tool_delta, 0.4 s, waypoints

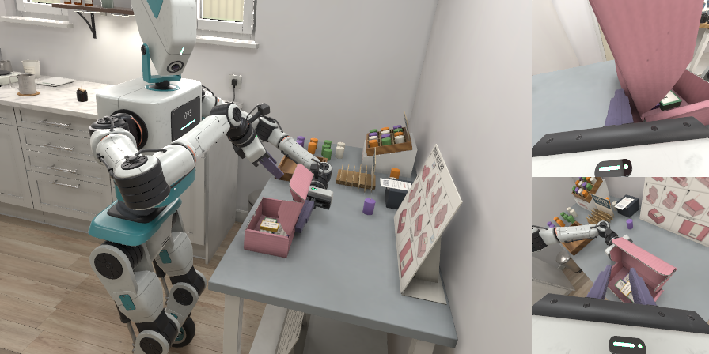R 60 457 1048, 53 70 48, 39 30 -87, 42. L 154 661 1057, -36 38 -85, -93 -2 38, 0. Base. Camera 1554, 3 42 91, 100 -7 0

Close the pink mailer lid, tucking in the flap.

R555528487547505477500 L500500500500500500501 B500500500
